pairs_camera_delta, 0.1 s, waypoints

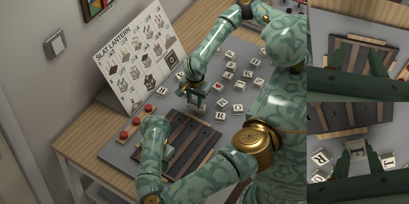R 160 0 1793, 6 63 78, -85 -37 37, 33. L 17 214 1568, 5 64 77, -81 -42 41, 44. Base. Camera 1457, -5 -64 -76

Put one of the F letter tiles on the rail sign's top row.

R: position x=-43 y=+19 z=-13 rotation rx=+0.2 ry=+1.7 rz=+3.1 grip=-33 | L: position x=+0 y=-1 z=+0 rotation rx=+0.0 ry=-0.2 rz=-0.2 grip=+1 | base forward=+0 left=+0 turn_left=+0.0
